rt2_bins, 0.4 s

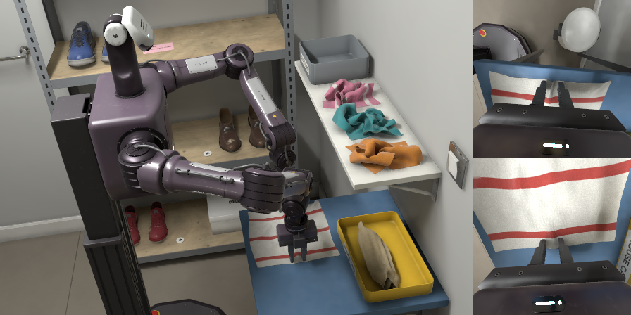R 452 -153 14, 0 0 -100, 100 -1 0, 24. L 458 77 14, 0 0 -100, 100 1 0, 23. Base. Camera 240 -1318 1207, 4 82 -57, 99 -12 -9

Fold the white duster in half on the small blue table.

0 128 128 128 128 128 128 219 127 128 128 128 128 128 210 128 128 128
